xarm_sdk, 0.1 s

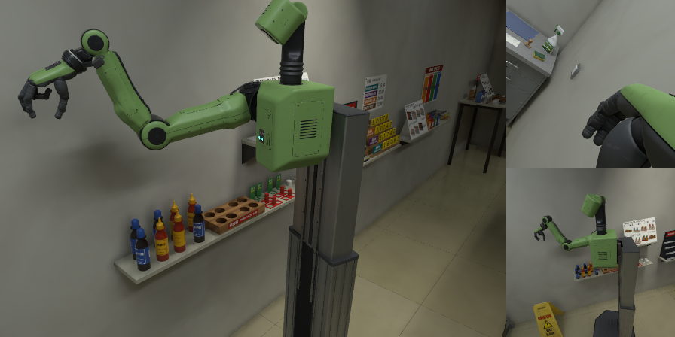R 674 -185 630, 20 -11 -97, 98 8 19, 42, tips 15 18 124, 24 75 126, 6 75 125, -10 40 66. Base. Camera 637 893 844, -44 -83 -36, -89 46 2
arm.set_servo_cartesian([674.4, -184.5, 630.5, 168.8, 7.0, 93.3])
arm.set_gripper_position(369)
arm.move_thumb(15.0, 18.4, 124.3)
arm.move_index(23.6, 74.8, 125.5)
arm.move_middle(6.3, 75.3, 124.9)
arm.move_ring(-10.0, 40.0, 66.1)
base.move(0.0, 0.0, 0.0)

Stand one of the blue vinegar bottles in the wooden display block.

arm.set_servo_cartesian([660.0, -208.6, 581.5, 167.4, 8.7, 91.1])
arm.set_gripper_position(372)
arm.move_thumb(15.2, 19.1, 124.4)
arm.move_index(23.6, 75.0, 125.5)
arm.move_middle(6.1, 76.0, 125.3)
arm.move_ring(-10.0, 40.0, 66.9)
